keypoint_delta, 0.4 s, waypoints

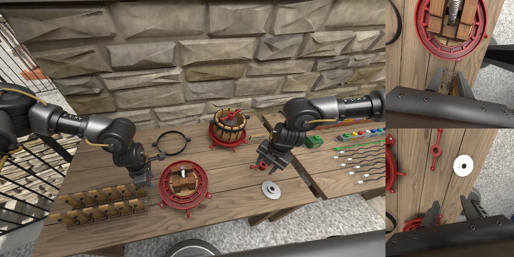R 306 564 308, -1 100 -1, 65 0 -76, 50. L -173 596 260, 12 99 2, 19 0 -98, 33. Base. Camera 775, 0 73 69, 100 0 0

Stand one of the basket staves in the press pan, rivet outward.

R500500500 L432510504471502496471502496 B500500500
